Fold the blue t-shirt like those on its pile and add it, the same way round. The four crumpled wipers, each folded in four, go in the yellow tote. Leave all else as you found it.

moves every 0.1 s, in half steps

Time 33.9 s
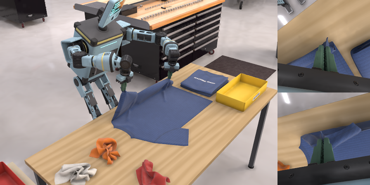C531 R468740659488599512568500574003e400690671 L554768752487599512599512506003e539711819

hold
hold
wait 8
R499500502 L499500502 B501500500
R497500503 L497500503 B502500500
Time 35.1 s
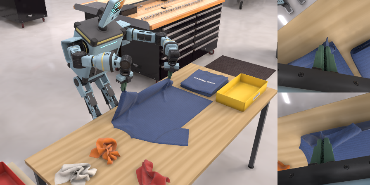C531 R468740659488599512568500573003e400690671 L554768752488599512599512506003e539711819

R496500505 L496502505 B503500500
R495500503 L495502503 B504500500
R492500506 L492500506 B505500500
R491500508 L491500508 B506500500
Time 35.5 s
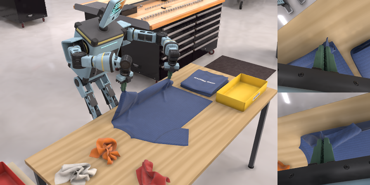C531 R468740659488599512568500574003e400690669 L554768752488599512599512506003e541711819

R491500508 L489500509 B507500500
R489500509 L489500509 B507500500
R488500511 L489500512 B508500500
R485500514 L487500512 B509500500
